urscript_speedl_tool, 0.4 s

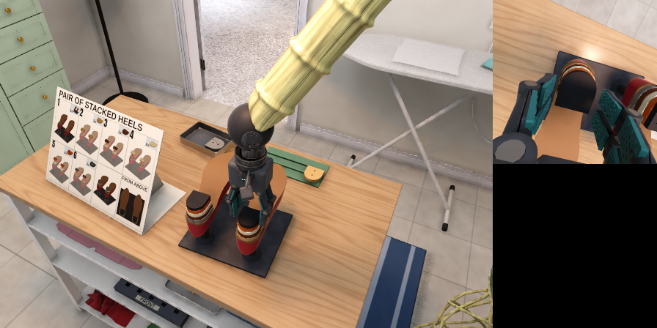R 3 642 564, 0 100 0, -92 0 40, 60. Base. Camera 1693, -1 67 74, 100 1 0

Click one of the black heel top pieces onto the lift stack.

speedl(in_tool([0.024, 0.001, -0.011, 0.00, 0.00, 0.00]), a=5)
rq_move(191)
set_base([0.000, 0.000, 0.000])
